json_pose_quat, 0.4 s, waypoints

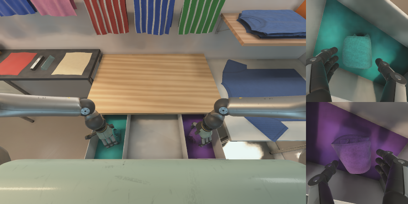R 340 -282 720, 0 -1 -100, -90 -43 0, 95, tips 0 -57 145, 23 55 147, 0 55 147, -23 55 147. L 332 268 725, -1 1 -100, 90 43 0, 95, tips 0 57 145, 23 -56 147, 0 -55 147, -23 -55 147. Base. Head 0 57. Camera 124 0 1450, 54 0 -84, 0 -100 0
{"right": {"position": [0.340, -0.282, 0.720], "rotation": [0.003, 0.845, -0.534, 0.000], "gripper": 0.095, "thumb": [0.000, -0.057, 0.145], "index": [0.023, 0.055, 0.147], "middle": [0.000, 0.055, 0.147], "ring": [-0.023, 0.055, 0.147]}, "left": {"position": [0.332, 0.268, 0.725], "rotation": [0.005, -0.536, -0.844, 0.000], "gripper": 0.095, "thumb": [0.000, 0.057, 0.145], "index": [0.023, -0.056, 0.147], "middle": [0.000, -0.055, 0.147], "ring": [-0.023, -0.055, 0.147]}, "base": [0.000, 0.000, 0.000], "head": [0.001, 1.002]}

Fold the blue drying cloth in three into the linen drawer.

{"right": {"position": [0.339, -0.282, 0.749], "rotation": [0.003, 0.845, -0.535, 0.000], "gripper": 0.105, "thumb": [0.000, -0.062, 0.145], "index": [0.023, 0.060, 0.147], "middle": [0.000, 0.060, 0.147], "ring": [-0.023, 0.060, 0.147]}, "left": {"position": [0.332, 0.268, 0.758], "rotation": [0.005, -0.535, -0.845, 0.000], "gripper": 0.100, "thumb": [0.000, 0.060, 0.145], "index": [0.023, -0.058, 0.147], "middle": [0.000, -0.058, 0.147], "ring": [-0.023, -0.058, 0.147]}, "head": [0.001, 1.000]}
